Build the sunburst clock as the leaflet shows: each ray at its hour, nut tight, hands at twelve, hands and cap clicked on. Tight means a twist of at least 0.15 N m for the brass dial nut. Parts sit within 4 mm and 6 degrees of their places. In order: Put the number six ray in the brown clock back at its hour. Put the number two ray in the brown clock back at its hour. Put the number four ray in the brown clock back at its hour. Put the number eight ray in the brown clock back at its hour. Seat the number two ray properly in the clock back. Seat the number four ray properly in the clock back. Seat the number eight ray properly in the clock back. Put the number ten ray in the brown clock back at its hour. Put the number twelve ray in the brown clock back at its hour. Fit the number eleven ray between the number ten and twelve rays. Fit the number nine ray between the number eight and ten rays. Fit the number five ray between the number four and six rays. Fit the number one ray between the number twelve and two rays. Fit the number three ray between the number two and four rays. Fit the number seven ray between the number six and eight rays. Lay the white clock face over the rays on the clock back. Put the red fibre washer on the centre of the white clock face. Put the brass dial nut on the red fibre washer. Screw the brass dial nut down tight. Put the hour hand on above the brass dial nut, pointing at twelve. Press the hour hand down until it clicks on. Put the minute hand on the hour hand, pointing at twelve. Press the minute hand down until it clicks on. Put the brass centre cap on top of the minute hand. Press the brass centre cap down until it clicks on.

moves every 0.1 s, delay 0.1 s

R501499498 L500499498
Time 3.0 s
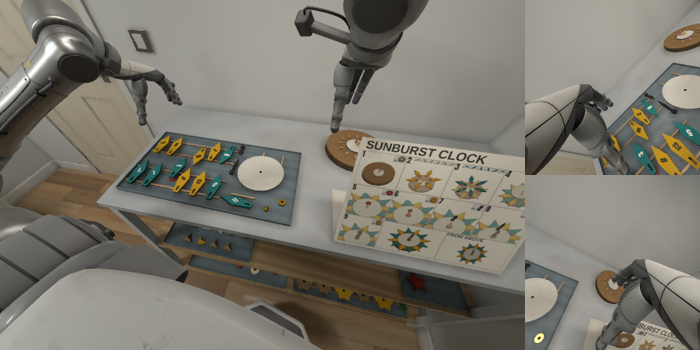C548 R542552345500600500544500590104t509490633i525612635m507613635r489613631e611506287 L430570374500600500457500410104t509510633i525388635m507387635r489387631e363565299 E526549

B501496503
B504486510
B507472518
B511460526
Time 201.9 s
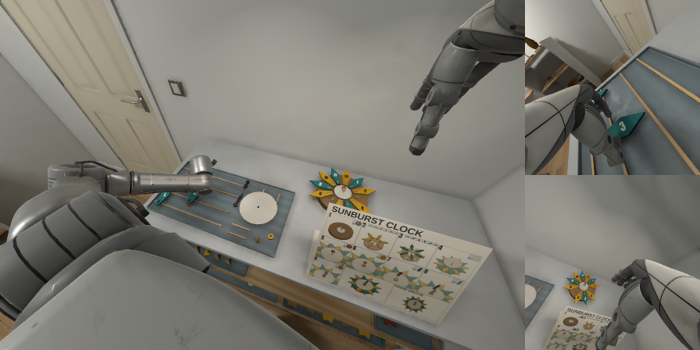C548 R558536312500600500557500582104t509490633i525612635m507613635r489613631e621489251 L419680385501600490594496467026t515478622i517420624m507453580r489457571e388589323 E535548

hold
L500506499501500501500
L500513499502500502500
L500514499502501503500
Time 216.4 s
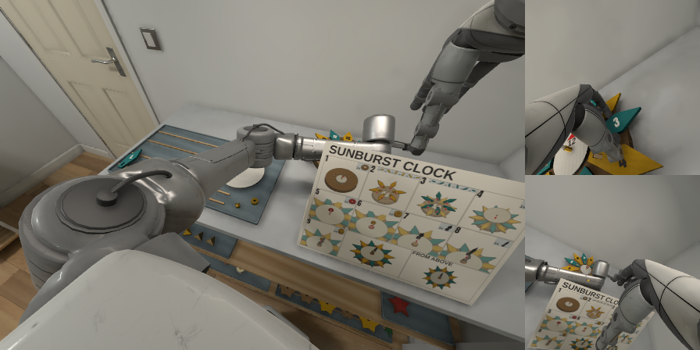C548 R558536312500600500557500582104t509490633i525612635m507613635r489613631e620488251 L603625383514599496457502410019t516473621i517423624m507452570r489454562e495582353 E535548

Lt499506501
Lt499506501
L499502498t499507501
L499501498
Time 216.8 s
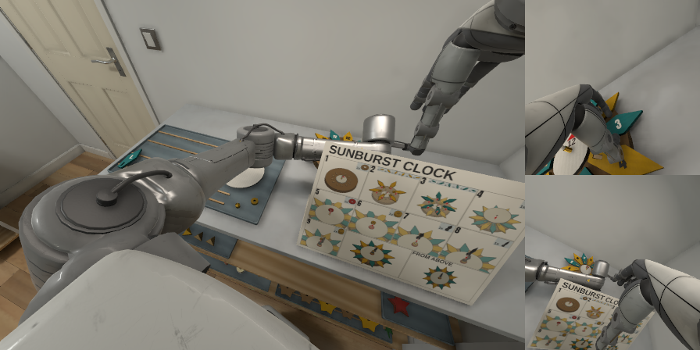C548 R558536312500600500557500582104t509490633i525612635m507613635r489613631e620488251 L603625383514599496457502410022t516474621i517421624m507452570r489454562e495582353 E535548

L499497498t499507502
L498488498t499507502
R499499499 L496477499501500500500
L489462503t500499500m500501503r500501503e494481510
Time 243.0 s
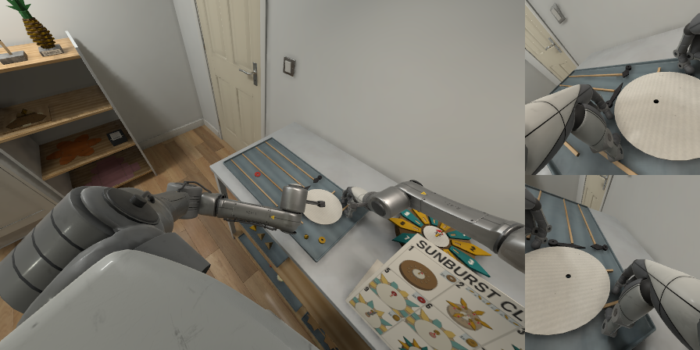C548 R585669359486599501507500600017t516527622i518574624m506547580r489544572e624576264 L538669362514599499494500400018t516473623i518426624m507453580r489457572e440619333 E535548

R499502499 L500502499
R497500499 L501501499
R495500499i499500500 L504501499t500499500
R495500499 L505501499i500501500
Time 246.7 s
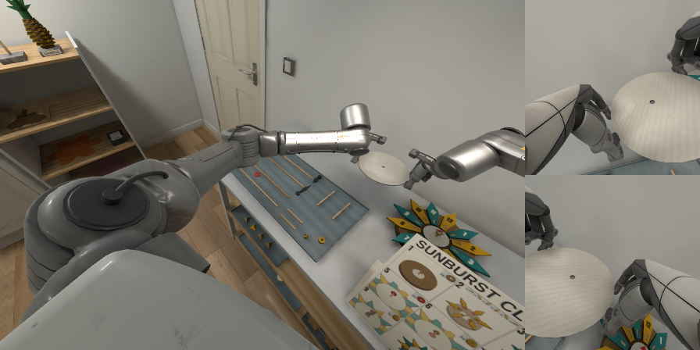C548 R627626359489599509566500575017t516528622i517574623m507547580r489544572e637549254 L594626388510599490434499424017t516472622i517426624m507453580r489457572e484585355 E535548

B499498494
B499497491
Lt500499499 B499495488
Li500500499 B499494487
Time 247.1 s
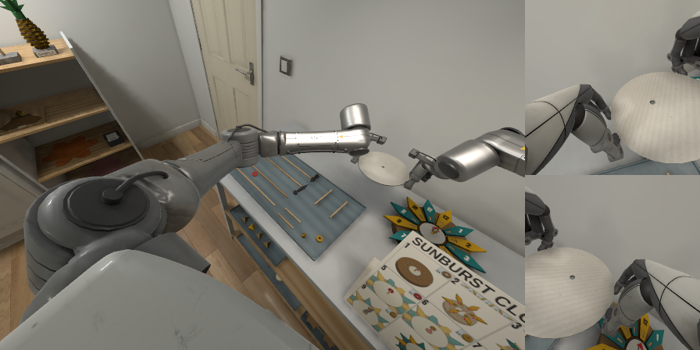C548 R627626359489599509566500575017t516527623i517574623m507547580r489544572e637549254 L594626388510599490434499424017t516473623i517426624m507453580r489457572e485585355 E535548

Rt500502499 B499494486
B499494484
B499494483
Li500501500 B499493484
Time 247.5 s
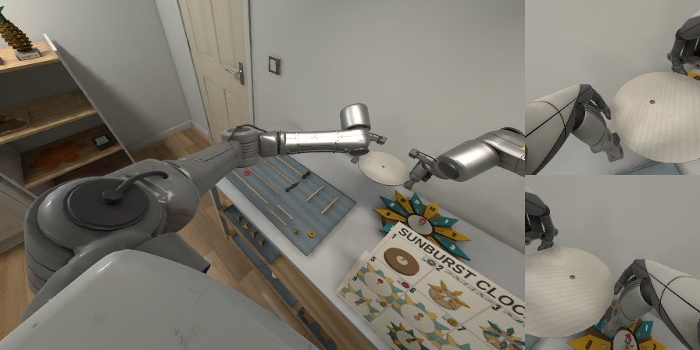C548 R627626359489599509566500575016t516528622i517574623m507547580r489544572e637549254 L594626388510599490434499424017t516472622i517426623m507453580r489457572e484585355 E535548

Ri500497500 B499493484
B499494484
B499495486
Li500501500 B499495488
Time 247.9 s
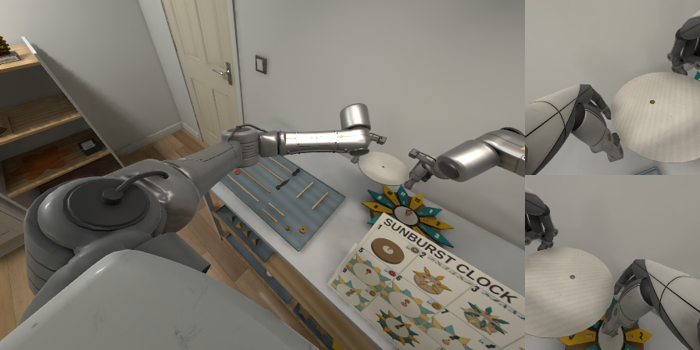C548 R627626359489599509566500575016t516528622i517574624m507547580r489544572e637549254 L594626388510599490434499424017t516472622i517426623m507453580r489457572e484585355 E535548

Rt500501499 B499496490
B499497492
B500498494
Rt500501500i500498499
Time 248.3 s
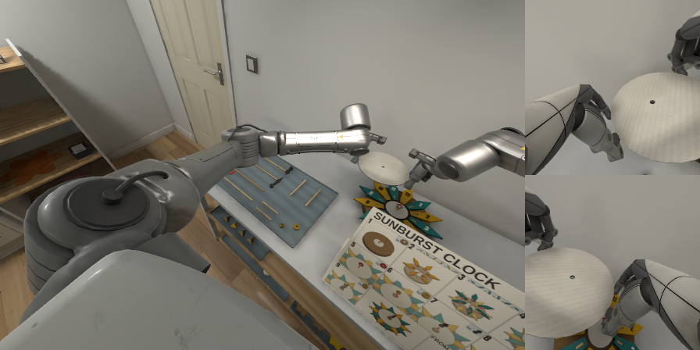C548 R627626359489599509566500575016t516528622i517574624m507547580r489544572e637549254 L594626388510599490434499424017t516472622i517426623m507453580r489457572e484585355 E535548

B500496492
Li500501500 B498491478
B497486464
Ri500498499 B497484461
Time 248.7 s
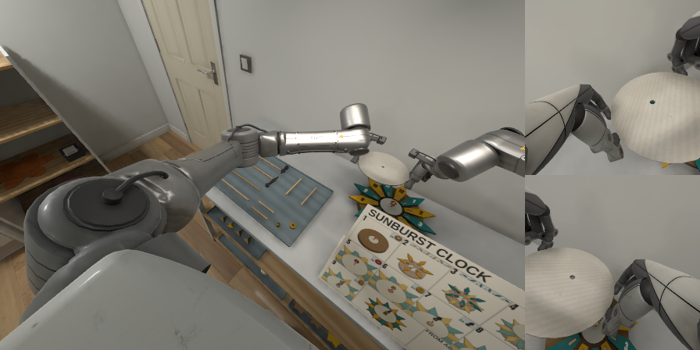C548 R628626359490599509566500575017t516527622i517574624m507547580r489544572e638549253 L595626388511599490434499424017t516472622i517426623m507453580r489457572e486585354 E535548

B498487470
B499494485
hold
hold
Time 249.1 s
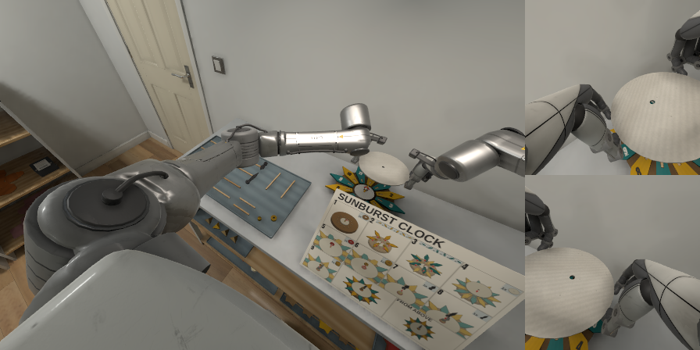C547 R626626360489599510566500575017t516527622i517574623m507547580r489544572e634549256 L593626389509599491434499424017t516472622i517426624m507453580r489457572e482585357 E535548

hold
hold
hold
Rt500502500 Lt500499500
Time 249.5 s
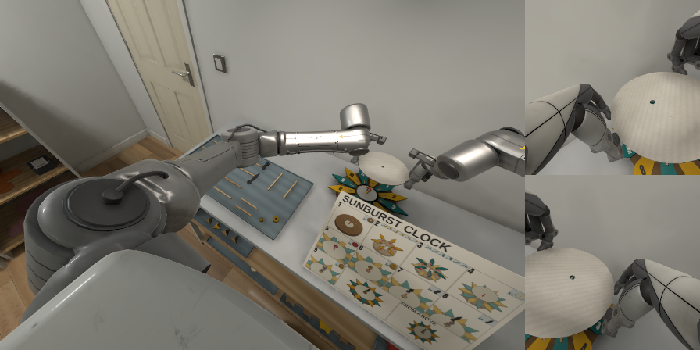C548 R627626359490599509566500575017t516527622i517574623m507547580r489544572e638549253 L594626388510599490434499424017t516472622i517426624m507453580r489457572e485585354 E535548

Lt500499501i500500501
Li500500501
L500499498i500501500
Li500501499
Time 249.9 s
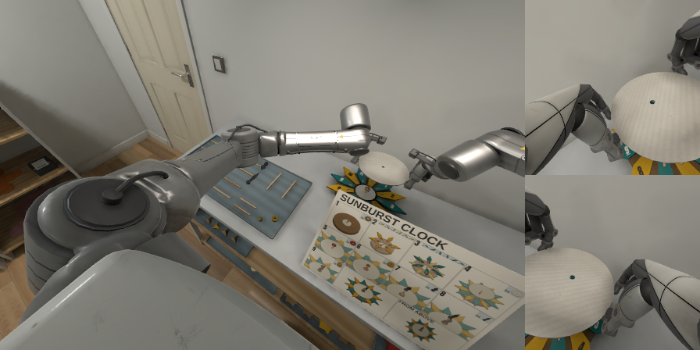C548 R627626359489599509566500575016t516528622i517574623m507547580r489544572e637549254 L594626388510599490434499424017t516472623i517426624m507453580r489457572e484585355 E535548

Rt500501500
R497499500 L502499496t500500499i500500499
R496505500 L501505497
R495514501 L501514497
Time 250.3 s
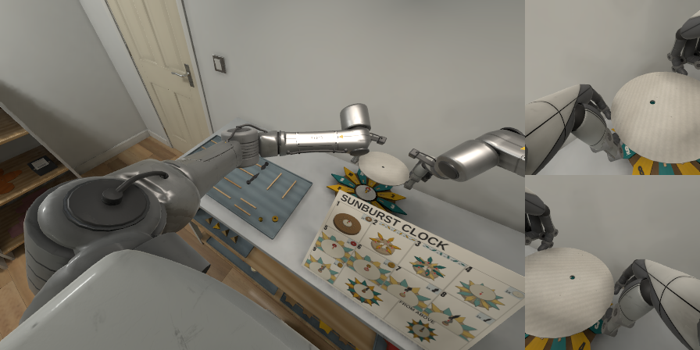C548 R627626359489599509566500575016t516528622i517574623m507547580r489544572e637549254 L594626388510599490434499424017t516472623i517426624m507453580r489457572e484585355 E535548

R496524501 L501524497
R496532501 L501532498
R496535501 L501535498
R497532502 L501532497
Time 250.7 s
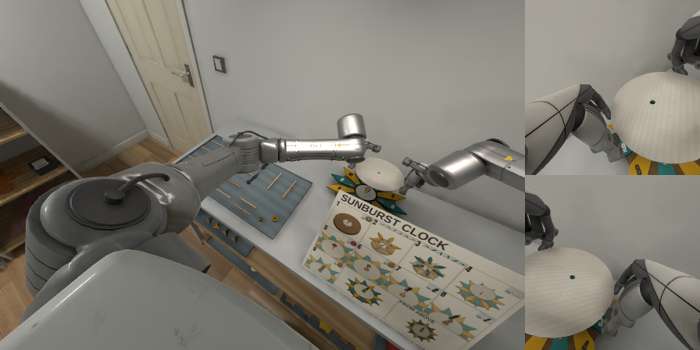C548 R627636360489599509566500575017t516528622i517574623m507547580r489544572e635555256 L594636388510599490434499425017t516473622i517426623m507453580r489457572e485590353 E535548

R496525501 L500525497t500499499
R496516500 L501516497
R496507500 L501508496t500499500
hold
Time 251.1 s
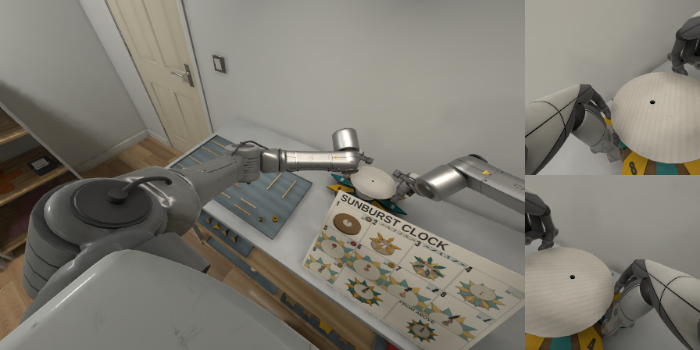C548 R627648360489599509566500575016t516528622i517574623m507547580r489544572e633561257 L594648389510599490434499425017t516473622i517426623m507453580r489457572e486595349 E535548

R496499501
Lt500499500i500501501
R496499500 L501499497
R495505499 L501505496
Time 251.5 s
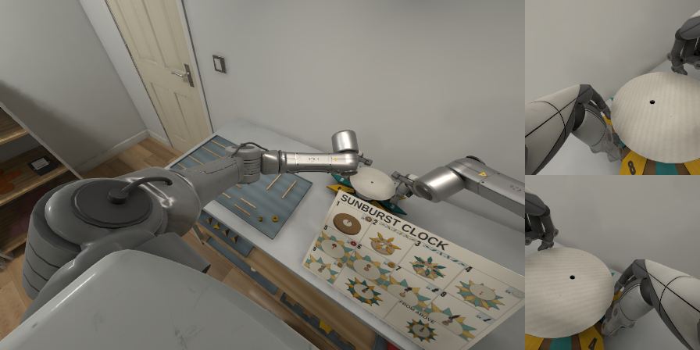C548 R627648360489599509566500575016t516528622i517574623m507547580r489544572e633562258 L594649389510599490434499425017t516472622i517426624m507453580r489457572e486595349 E535548

R495510498 L500510495
R495508499 L500508495
R496504500 L501503496i500501499
R496505500 L501505496e506499498
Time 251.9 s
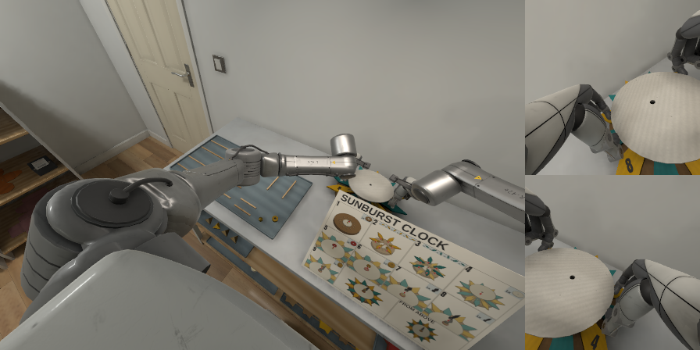C548 R627652359489599509566500575016t516528622i517574623m507547580r489544572e632564258 L594652388510599490434499425017t516473622i517426624m507453580r489457572e486597348 E535548

R496509500 L501509496e506501497
R496511500 L501510497e507503495
R496510500 L502510497e508504494
R497505500 L502506496t500498500e507502496
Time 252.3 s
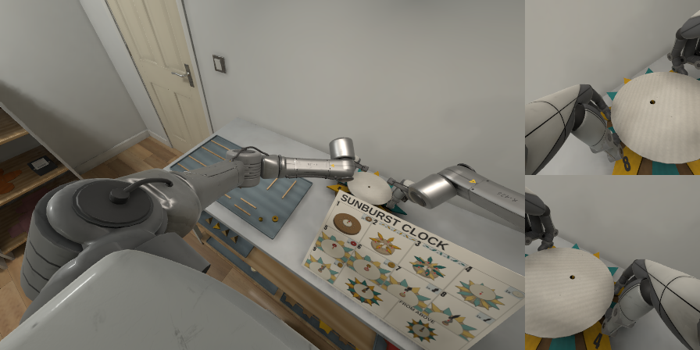C548 R627656359489599509566500575016t516528622i517574623m507547580r489544572e631566258 L594656388510599490434499425017t516473622i517427624m507453580r489457572e486598347 E535548

hold
R496499501 Li500500499
L501498497i500500499
Li500501500
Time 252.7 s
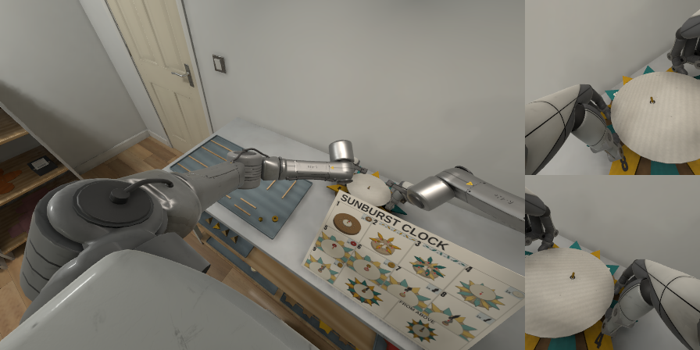C548 R627658359489599509566500575016t516528622i517574623m507547580r489544572e631567258 L594658388510599490434499425017t516472622i517426623m507453580r489457572e486599346 E535548

R496499501 L502499497i500501501
R496501500 L502500497
R496504500 L501503496t500499500
R496506501 L501506496
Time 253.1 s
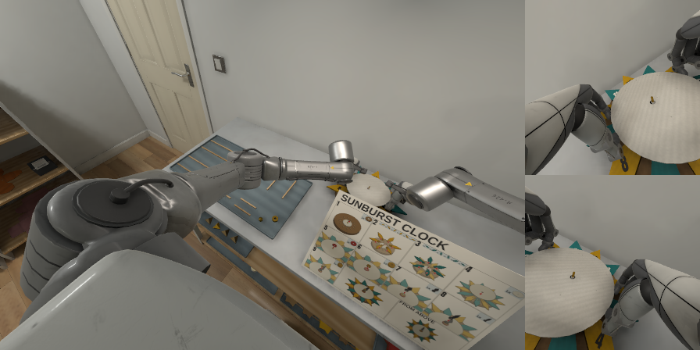C548 R627658359489599509566500575016t516528622i517574623m507547580r489544572e631568258 L594659388510599490434499425017t516472622i517426624m507453580r489457572e487599346 E535548

R496507501 L502508497i500501499
R496507500t500501499 L502507497t500499499
R497504499 L500503497
R498500499 L499500498
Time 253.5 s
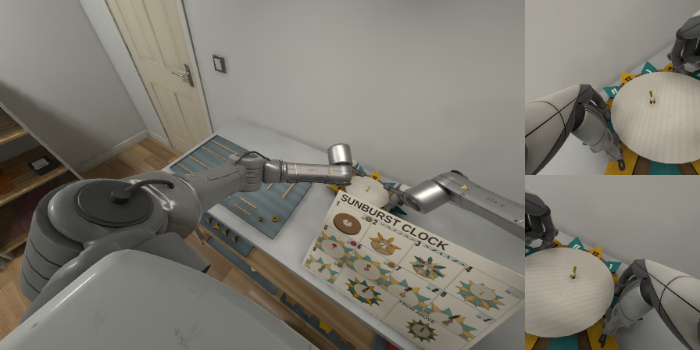C548 R627662359489599509566500575016t516528622i517574623m507547580r489544572e630570259 L594662388510599490434499425017t516472622i517426623m507453580r489457572e487600345 E535548

R500498498i501498500 L498498500
R501498497 L497498501
R502499496t500500501 L496498502
R502498496t500499501i500499500 L496498502t500501500
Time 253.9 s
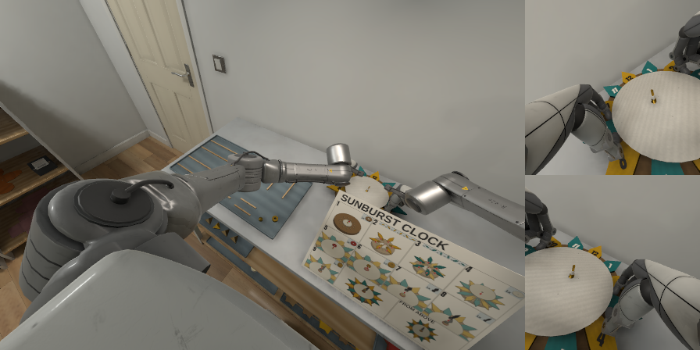C548 R627662359489599509565500576015t516528621i518572623m507547580r489544572e630570258 L593662389510599490434499425016t516472622i517427623m507453580r489457572e487600345 E535548

R502495496i499501500 L496495501i500499500
R501491497 L497491501t500501501
R500486497 L497486501
R500483498i500501500 L498483500
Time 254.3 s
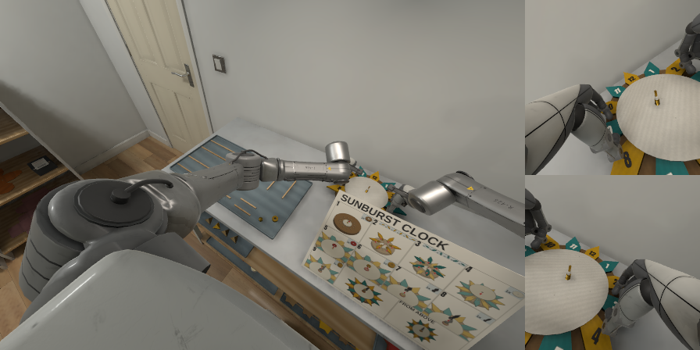C548 R628660358489599509565500576016t516528622i518573624m507547580r489544572e631569257 L592660390510599490434500425017t516473622i517426623m507453580r489457572e485600346 E535548

R500488499 L499488499
hold
hold
R499489499
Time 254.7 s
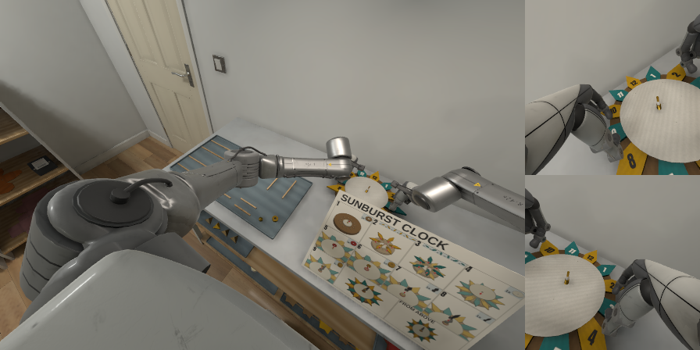C548 R629656358489599509565500576017t516528622i518574624m507547580r489544572e633566256 L592656390510599490434500425018t516473623i517426623m507453580r489457572e485598348 E535548

R499478498
R499467498
R498463499
R498469499
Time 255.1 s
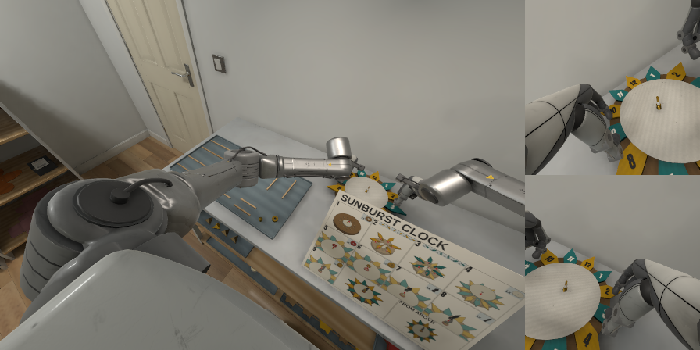C548 R629646357489599510565500576017t516528622i518574624m507547580r489544572e635561255 L592656390510599490434499425018t516473623i517426623m507453580r489457572e484598348 E535548

R498479499
R500490500
R499496500
hold
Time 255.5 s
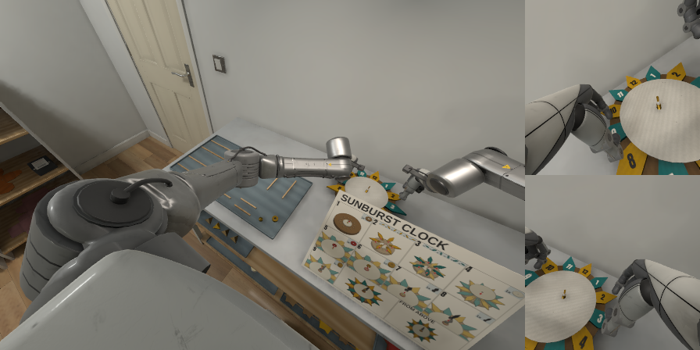C548 R629638357489599509565500576017t516528622i518574624m507547580r489544572e636555254 L592656390510599490434499425018t516473623i517426623m507453580r489457572e485598348 E535548

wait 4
R499499498
hold
hold
hold
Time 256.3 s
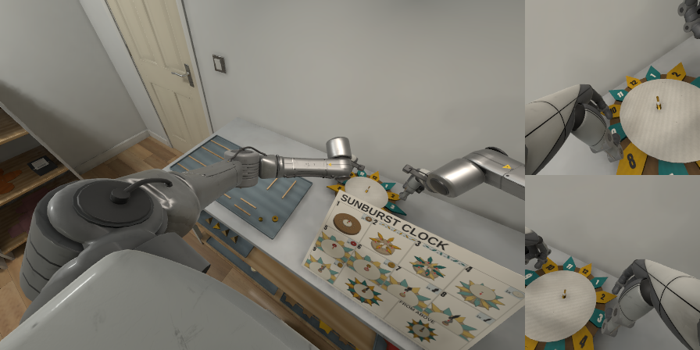C548 R629638357489599509565500576017t516528622i518574624m507547580r489544572e636555254 L592656390510599490434499425018t516473623i517426623m507453580r489457572e485598348 E535548

L498489499t500502499i500498500
L493480500501502500500
L477476502501510500500t500502500e475484517
L459478504500519501500
